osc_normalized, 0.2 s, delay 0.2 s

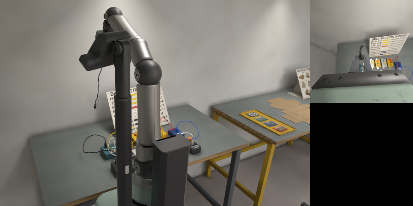R 515 1 600, 62 0 -79, 0 -100 0, 13. Base. Camera -748 435 882, 79 -46 -39, -49 -87 3

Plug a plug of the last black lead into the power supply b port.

[0.000, 0.000, 0.000, 0.000, 0.000, 0.000, 1.00, 0.000, 0.217, 0.001]
